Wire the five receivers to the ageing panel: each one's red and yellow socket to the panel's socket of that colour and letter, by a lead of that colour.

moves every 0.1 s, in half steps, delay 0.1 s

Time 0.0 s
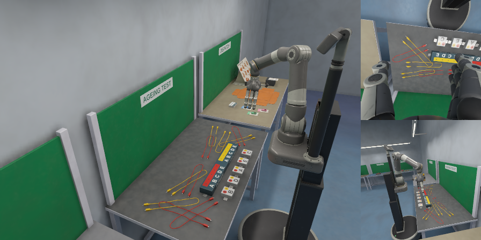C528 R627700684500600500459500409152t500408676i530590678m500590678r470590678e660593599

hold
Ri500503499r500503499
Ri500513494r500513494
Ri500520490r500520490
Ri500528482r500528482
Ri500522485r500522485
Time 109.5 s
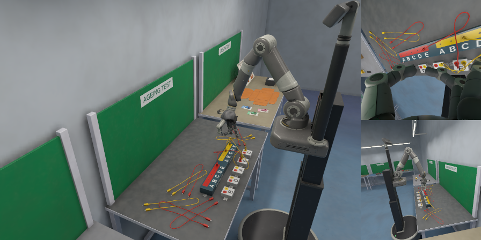C528 R562730614472590466564544563018t500478658i530623658m500519660r470619662e612580604

R442500456507444523500
R440500457505446524500
R439500455505448524500
R441500455505450526500
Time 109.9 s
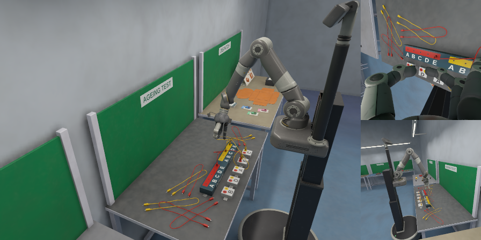C528 R548731604472587458524548584018t500478658i530623658m500519660r470619662e607584607

R441500455506450527500
R441500455504450530500
R439500455504452530500
R439500455504454530500
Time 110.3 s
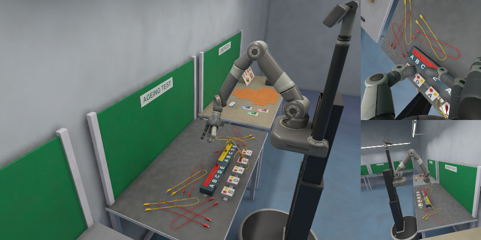C528 R535731594471582451480545587018t500478658i530623658m500519660r470619662e603589610

R441500455505456532500
R441506455504456534500
R441514455504458534500
R441534455504460536500
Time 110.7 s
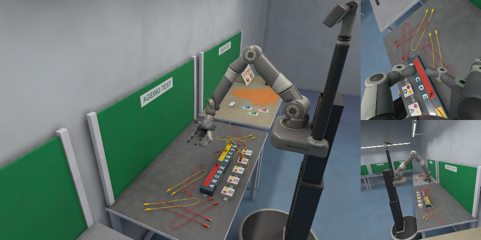C528 R522732583470577443441532574018t500478658i530623658m500519660r470619662e598597616

R441554455505462538500
R441578455505462538500
R442594456505464538500
R444604458505468538500
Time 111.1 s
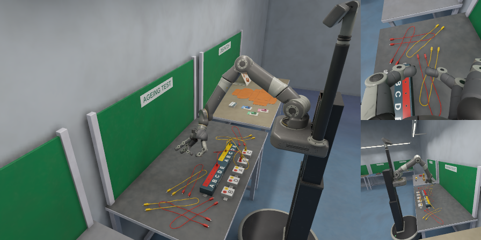C528 R509747573467570436416509553018t500478658i530623658m500519660r470619662e588619626

R449606461506472536500
R460606470504480530500
R472604477504486522500
R486592487504494513500
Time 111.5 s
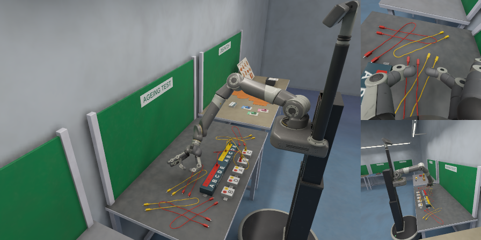C528 R499770565465564432408488537018t500478658i530623658m500519660r470619662e582648631

R496576495502498506500
R500552500
R500532500
R502514499
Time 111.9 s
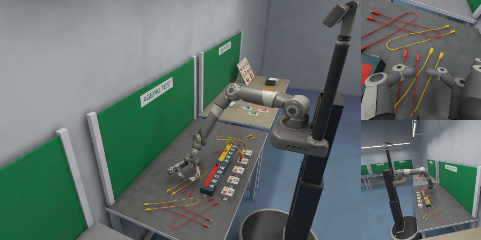C528 R498782565464564432408485535018t500478658i530623658m500519660r470619662e581660631

hold
hold
hold
R498504492
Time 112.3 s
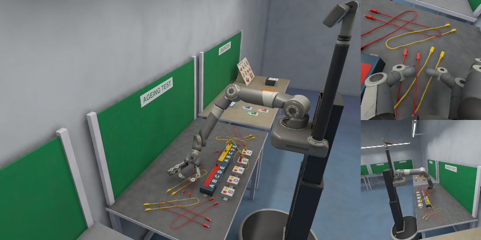C528 R499782565464564432408485536018t500478658i530623658m500519660r470619662e581660631

R494510485500502500500
R490516472
R488522464500502500500
R487528462
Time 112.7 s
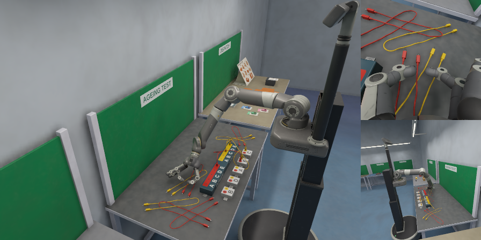C528 R497786559463564432408486537018t500478658i530623658m500519660r470619662e579664628

R489530468500502500500
R491526477
R496524485501502502500
R498516494
